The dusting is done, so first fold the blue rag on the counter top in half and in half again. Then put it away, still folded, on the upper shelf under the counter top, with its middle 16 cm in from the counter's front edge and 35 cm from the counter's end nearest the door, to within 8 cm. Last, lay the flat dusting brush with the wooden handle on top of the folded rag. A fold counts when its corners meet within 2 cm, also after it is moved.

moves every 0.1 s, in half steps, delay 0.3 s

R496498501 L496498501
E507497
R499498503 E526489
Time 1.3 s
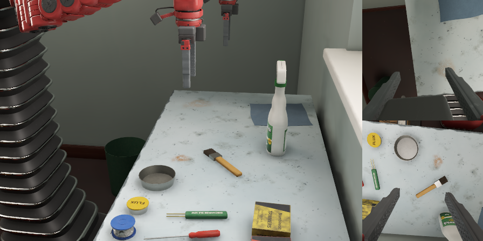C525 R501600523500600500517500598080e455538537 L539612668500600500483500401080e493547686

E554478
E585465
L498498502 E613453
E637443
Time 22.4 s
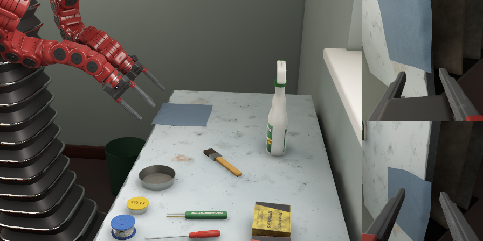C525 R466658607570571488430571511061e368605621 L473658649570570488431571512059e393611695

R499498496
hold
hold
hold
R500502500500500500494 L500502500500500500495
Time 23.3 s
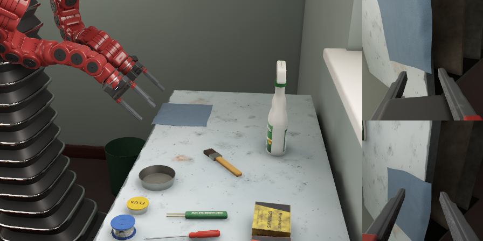C525 R466659607570571488430571511060e369605620 L473659648570570488431571512054e393611694

R532534495 L531534501
R537512492 L536516498
R528486495 L527486493
R511466496 L511468496
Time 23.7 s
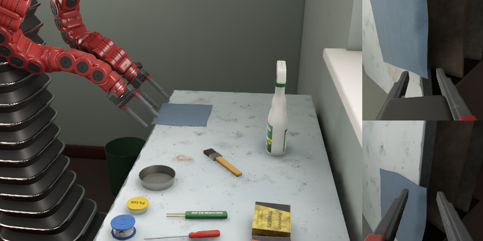C525 R470667606569571488430571511050e373610619 L478666649570570488431571512048e395614693

R496470501 L496472499
R486490502500500500493 L488488502500500500493
R486504502 L486504502
R488508502500500500475 L488508502500500500476
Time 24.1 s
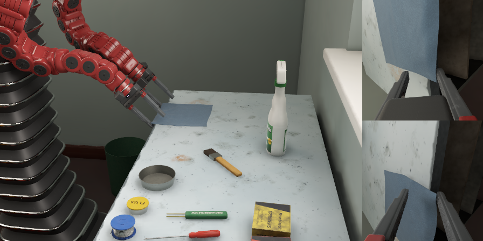C525 R475664605570571488430571511050e378612617 L482665648570570488431571512048e399614692

R488510502 L488508502
R486510502 L488508502
hold
hold
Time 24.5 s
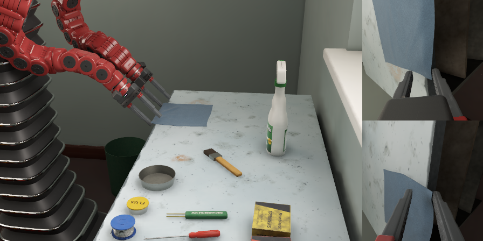C525 R473665606570571488430571511029e376611618 L480665649570571488430571512027e398614693

hold
R498498500500500500475 L500498500500500500476
hold
hold
hold
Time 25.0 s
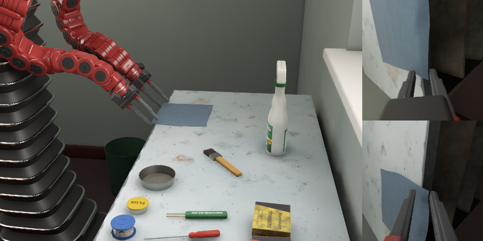C525 R471666606569571488430570511025e374611618 L479666649570571488430571512024e397614693

hold
hold
hold
hold
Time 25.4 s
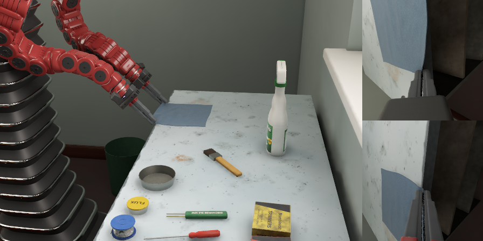C525 R471666606569571488430570511001e374611618 L479666649570571488430571512002e397614693

R506480497501500504500 L504480499501500504500
R515462495502502510500e535488502 L514462498502500512500
R532446495503502518500e565484501 L529446493503500518500
R545442492504500526500e597482500 L545444490504500524500
R559446490505500532500e631482496 L559446488505500530500
R569448488506500535500e657474495 L569450488508500535500
